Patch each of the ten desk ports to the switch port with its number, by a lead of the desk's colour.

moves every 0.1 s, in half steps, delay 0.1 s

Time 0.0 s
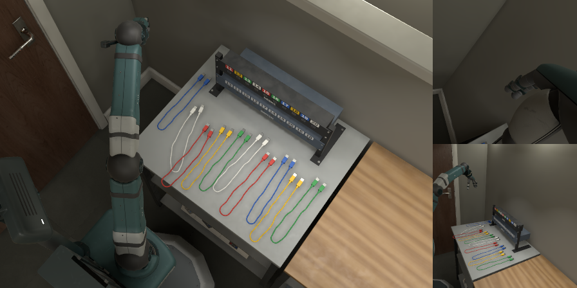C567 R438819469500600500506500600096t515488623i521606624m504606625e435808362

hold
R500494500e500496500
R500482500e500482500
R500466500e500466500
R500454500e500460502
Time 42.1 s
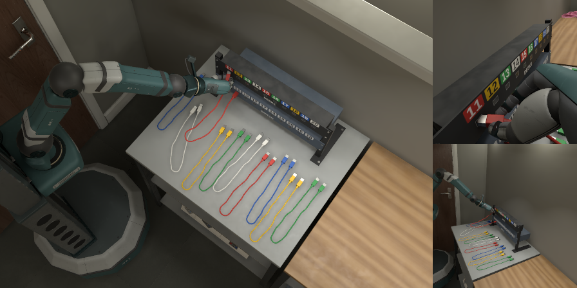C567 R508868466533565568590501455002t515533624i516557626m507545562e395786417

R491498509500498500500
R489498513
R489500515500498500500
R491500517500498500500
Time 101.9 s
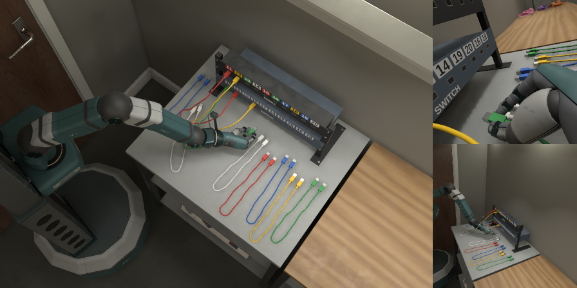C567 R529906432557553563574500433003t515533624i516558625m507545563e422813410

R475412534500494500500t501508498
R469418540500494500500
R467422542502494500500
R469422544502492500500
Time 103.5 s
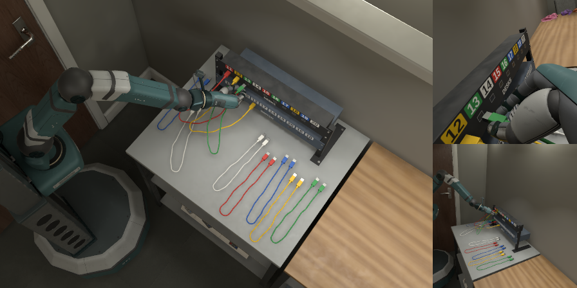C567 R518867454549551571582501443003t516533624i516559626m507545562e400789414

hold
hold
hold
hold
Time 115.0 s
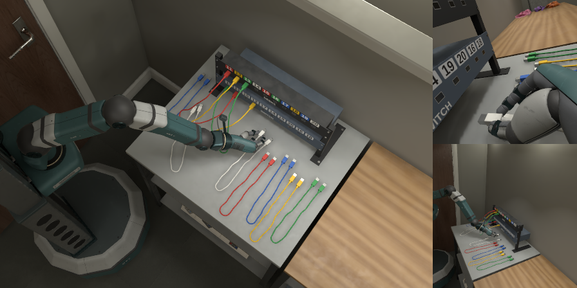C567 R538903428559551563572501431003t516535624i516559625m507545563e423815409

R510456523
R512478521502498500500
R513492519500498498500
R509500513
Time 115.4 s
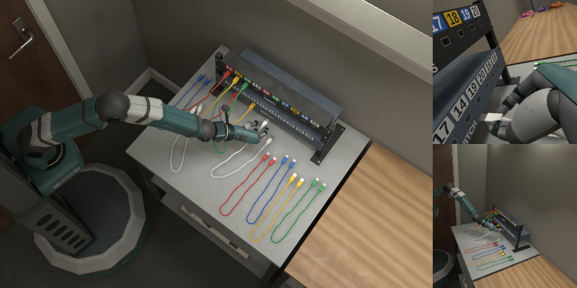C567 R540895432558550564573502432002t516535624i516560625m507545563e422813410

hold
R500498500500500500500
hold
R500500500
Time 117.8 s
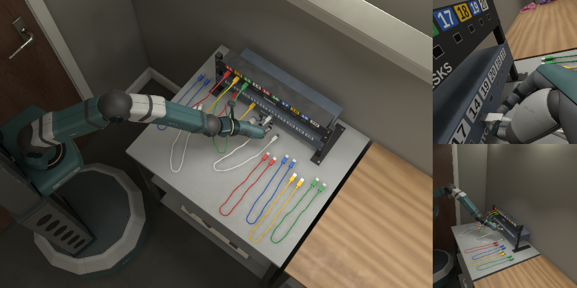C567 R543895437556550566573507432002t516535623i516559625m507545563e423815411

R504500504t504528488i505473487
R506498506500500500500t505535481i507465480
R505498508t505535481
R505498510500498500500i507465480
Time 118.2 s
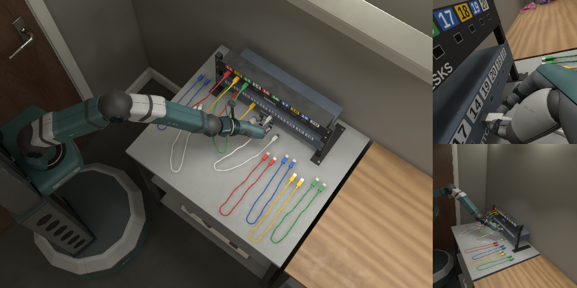C567 R544895437556550566573507432000t516537623i516559625m507545563e423816412

R505498512m500500499
R507500517500498500500t506534482
R512500523
R514500525500496500500
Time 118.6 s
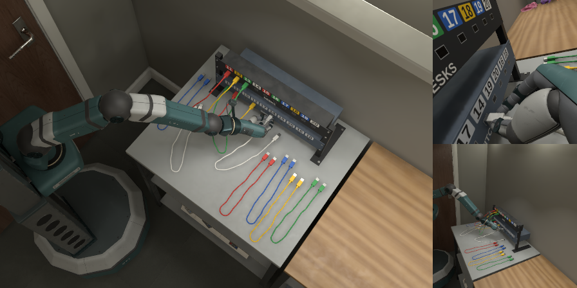C567 R544895438555550566574507433000t515538623i516559625m507545563e423816412

R512500521
R508500521
hold
hold
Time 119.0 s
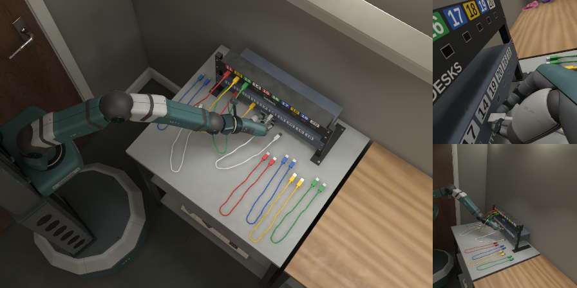C567 R545895439555551567574508433000t513538622i516560625m507545562e424817413

R502502504500500498500t505526488i505471486
R499502492t502509497i502490497
R499502492500502500500t500499500i500501500
R499500492t499497500i498503500
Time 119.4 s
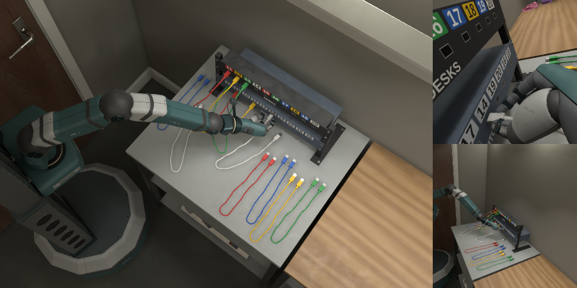C567 R545895439555550566574507433001t513537623i517561625m507545562e424817412

R495494490i499502500
R490486479498502500500
R484478469500504500500i500499500
R481474460500506500500
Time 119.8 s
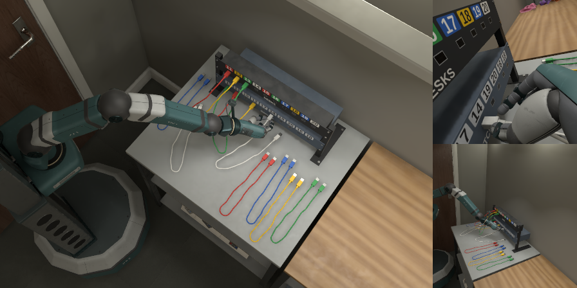C567 R543892435557551565573507432004t513534623i515563625m507545562e422813411

R479472440498508498500t501497501i500499500m500499505
R480476420496510498500t502496501i500501500m500499504
R494490415496510500500m500499508
R518506427496508500500m499500505
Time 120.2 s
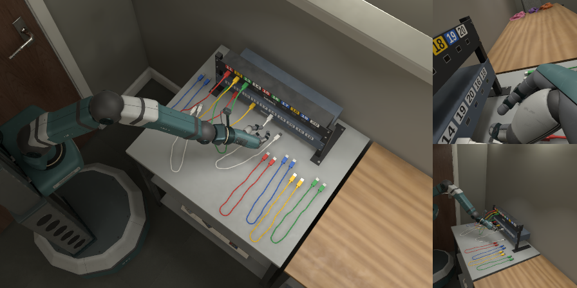C567 R540888419561551560568505427007t514531624i515563625m507543567e418807405

R548528474496502500500t501499501
R567550521496496498500t501499501m500500502
R557574544496492498500m500500502
R533586545496492498500m500500502
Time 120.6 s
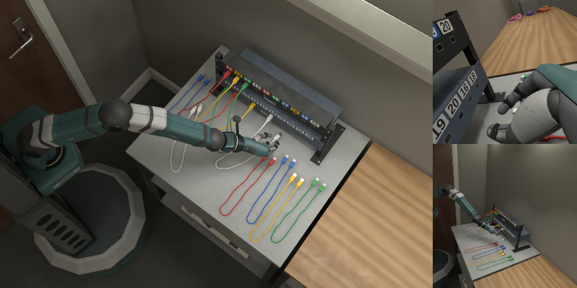C567 R551898420561552560569502428008t515530625i515564625m506543572e426821405

R502578530496494498500m500500502
R483562517m500500502
R477544508498498500500
R481534507
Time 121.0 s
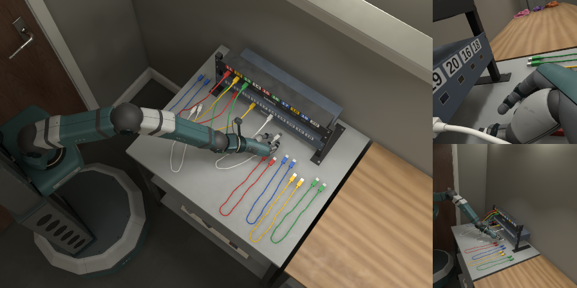C567 R550910424559553561571501430009t515530625i515564625m506543574e429828407

R492518505
R496506502500500500500
hold
R500500500
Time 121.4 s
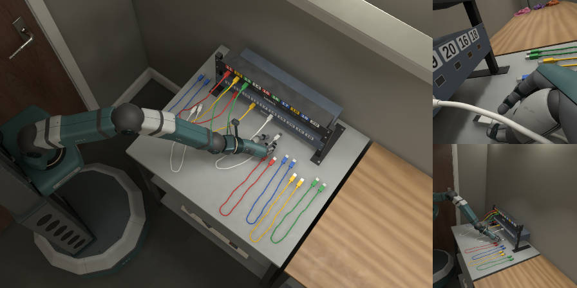C567 R548913425559553561572500430009t515530625i515564625m506543574e430830407

hold
R502500502
R512502507
R523506512500498500500
R525512512
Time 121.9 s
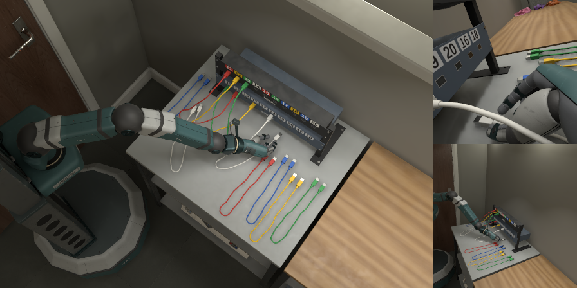C567 R549914426559553561572500430009t515530625i515564625m506543574e430831408

R519516510
R510516507
R506514502500500498500
R502508500
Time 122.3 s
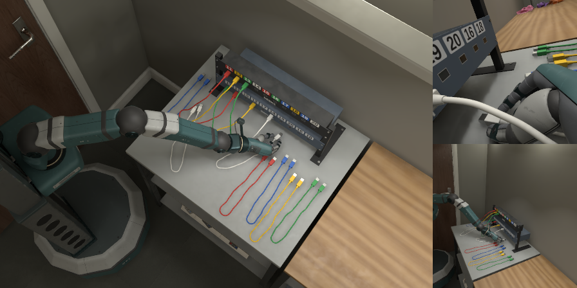C567 R553917428558553561572500431009t516530625i515564625m506543574e432837409

hold
hold
R502504500t498500499
R504504500
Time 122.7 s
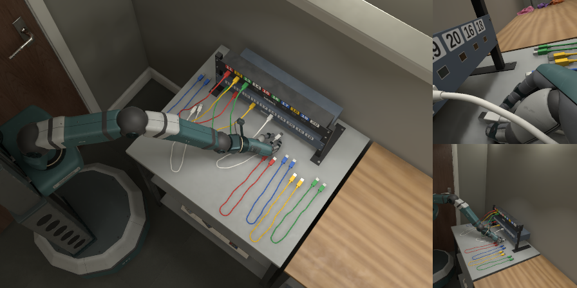C567 R553917428559552562572500431009t517530625i516564625m506543574e432838409

R506504502t497500499i499500500
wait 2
Rt498500500
hold
Rt497500501
Rt498503501i500496500
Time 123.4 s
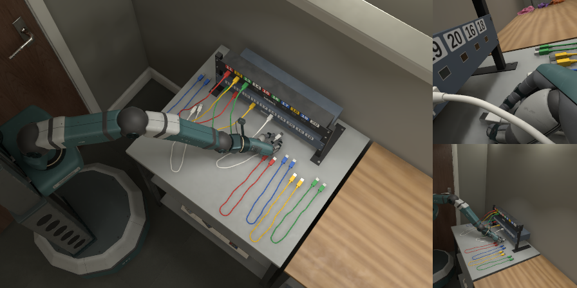C567 R554917428559553562573500431008t516530624i515563625m506543574e432839409

Rt499504500
Rt499505500i501495500
Rt499506500i501495500
Rt499501500i500499500
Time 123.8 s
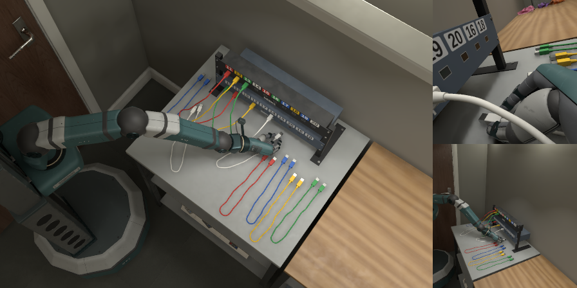C567 R554917429559553562573500431004t516533625i516560626m506543574e432839409

Rt499507497i501493497m500500499
Rt500514495i502486495m500500497
Rt500519493i503482493
R500504498i503483493m500500497
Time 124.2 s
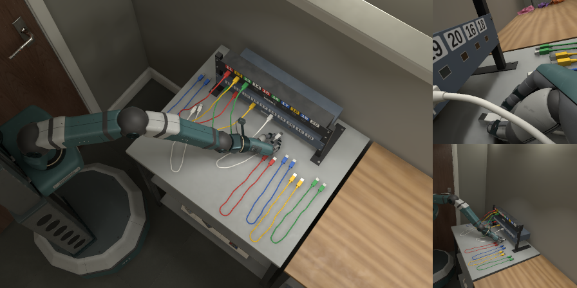C567 R554917429559553562573500431001t517534624i516558625m506544572e432839409

Ri503483493m500500497
Rm500500497
Rm500500497
hold
R500500498m500500497
R498488496
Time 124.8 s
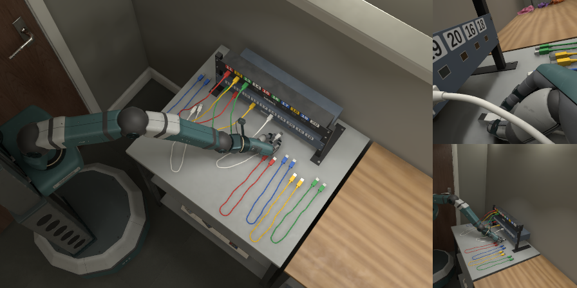C567 R554917428559553562573500431001t517534624i517558625m506544567e432839409

R495472492502502500500m500500497
R491452485t500513496i501488496m500500497
R489438483504504502500t500508498i500493498m500501498
R483422483504504502500t501508498
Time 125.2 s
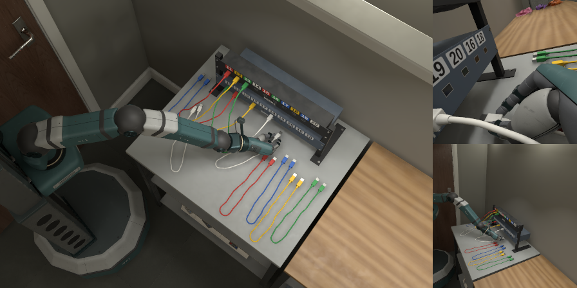C567 R553909426560552561571501430002t515534624i516558626m507544563e430830407

R477412484506504502500i501492497m500501499
R466412493506504502500
R457416507506502504500t501510497i502490497
R448422520506500502500t501509497i501491497
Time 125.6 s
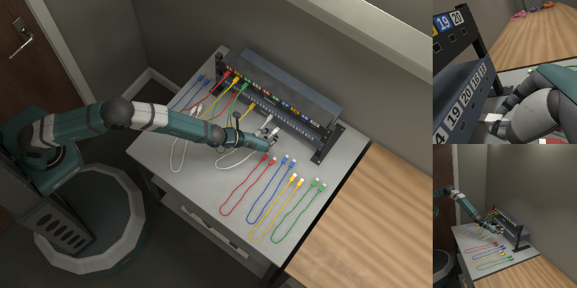C567 R546891424560550562569506428003t516534624i516558625m507545562e422813406

R440428529506498502500t502511496i502489496
R435436535506496502500t501513496i502487495
R437438541506496502500t502514496i503486495
R440442550506494504500t502516495i503484494
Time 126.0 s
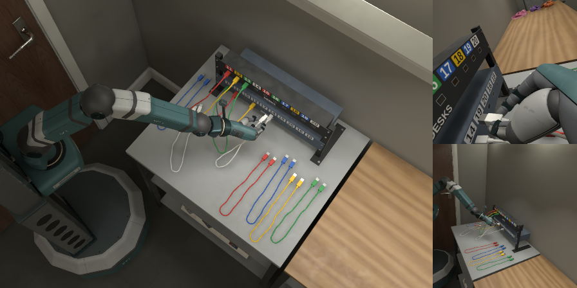C567 R533876431559548565570510430002t516534624i516558625m507545562e411798408

R445450558506494504500t502518494i503483493
R460464557506492502500i502482493
R476480554504492502500t502515495i502485494
R497492544t502513496i502487496
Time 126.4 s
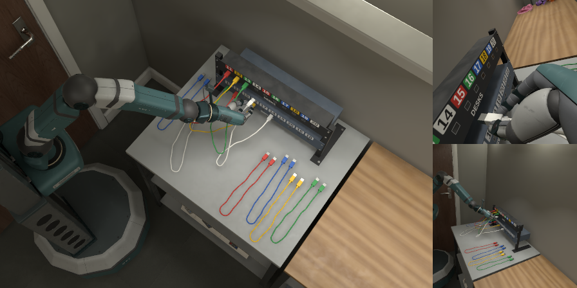C567 R524869440555547569573513433002t516535624i516558625m507545562e404791410

R508496533502496500500t501508498i501492498
hold
R504500506500498500500
Rt501508498
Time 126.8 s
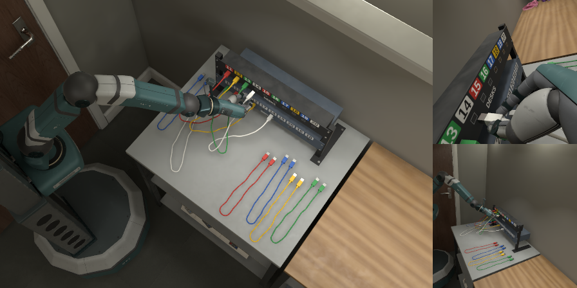C567 R525868446553547571574514435002t516534624i516559626m507545562e403792412

hold
hold
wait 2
R500498500498498500500
R502498502496498500500
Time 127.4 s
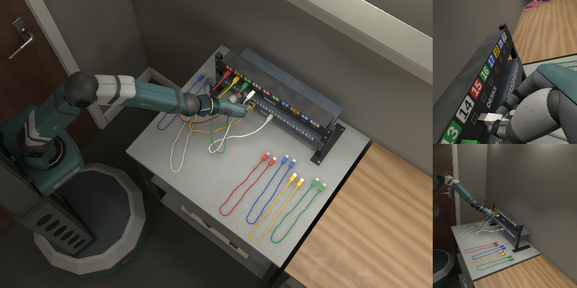C567 R525868446553547571575514435003t516534625i516559626m507545562e404792412

R504498502494496498500
R506500502492496497500
R506500504490494497500
R504498504490494499500
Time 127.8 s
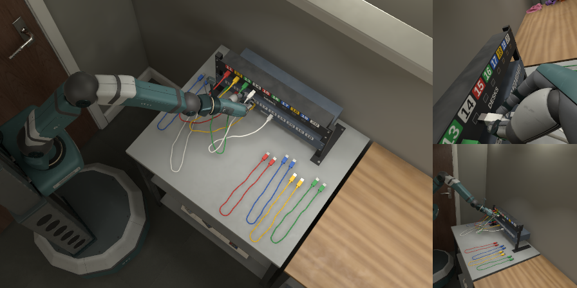C567 R526868446552549570576511436003t516534625i516559626m507545562e404792413

R504498502492496499500
R504498502494496498500
R502500502494498498500
R502500502496498500500
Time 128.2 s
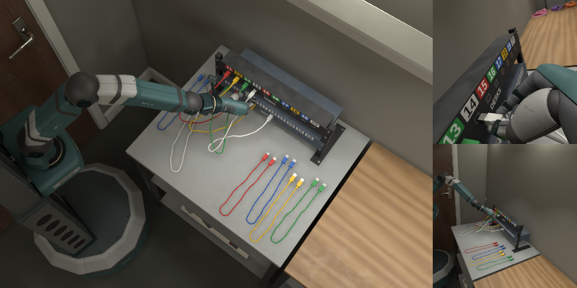C567 R527868447550553569579505439003t516534625i516559626m507545562e404793413

R504500502
R506500504
hold
hold
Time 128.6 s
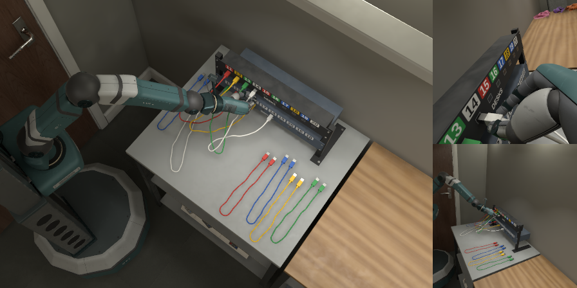C567 R527868448549554568579505439003t516534625i516559626m507545562e405793413

R500498502
R502498502
R504500504
R504500504500498500500
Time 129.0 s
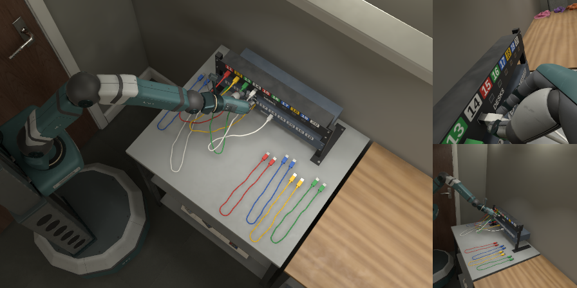C567 R528867448549554568579505439003t516534625i516559626m507545562e405793413

R504500504
Rt503510497i502489496
R502502504500500500500t503512496i502488495
Rt503513496i502486495
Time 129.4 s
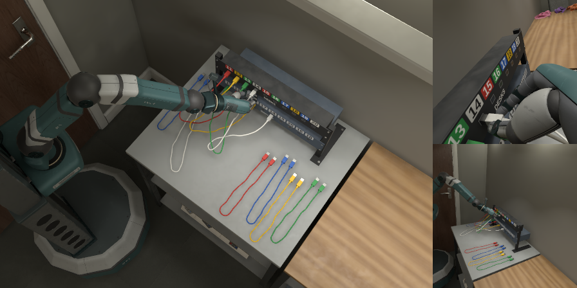C567 R528867448549554568579505439002t516534624i516558625m507545562e405794413

Rt503515495i503485494
Rt504521492i504479491m500500501
R502500506t505532484i507468483
R503500508500498500500t505537480i507464478
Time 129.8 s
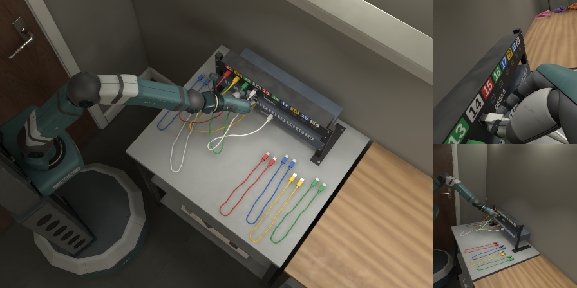C567 R528867448549554569579505439001t516535624i517558625m507545563e405794413

R501500512i508463478
R501502516t506536481
R503502518500498500500
R506502523
